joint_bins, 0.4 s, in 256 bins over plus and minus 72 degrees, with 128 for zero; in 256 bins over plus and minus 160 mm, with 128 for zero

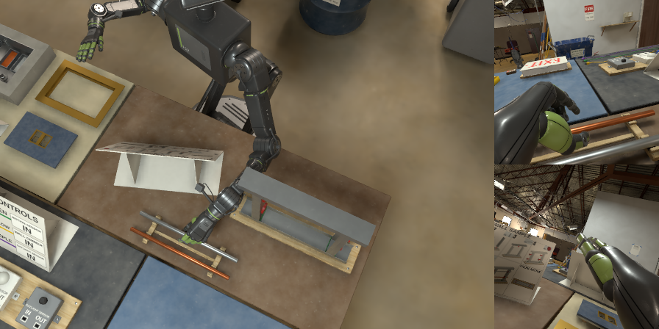R joints -29 32 45 124 122 -60 -46, 330 -302 200, 46 67 -58, 59 27 77, 30, tips 56 104 74, 27 144 97, 4 154 102, -17 145 97, -39 121 88. L joints 22 37 6 86 53 -51 15, 608 401 115, 44 -42 -79, -89 -33 -32, 19, tips 15 -23 125, 15 -71 126, 6 -44 74, -10 -40 66, -22 -39 59. Torso joints 421. Base. Camera 732 816 1710, -28 -24 -93, -66 75 0

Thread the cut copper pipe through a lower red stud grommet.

128 128 128 128 128 128 128 78 128 128 128 128 128 128 128 128 128 128 128 128 128 128 128 147 127 115 96 131 137 101 53 128 128 128 128 128 128 128 128 128 128 128 128 128 128 128 128 128 128 128
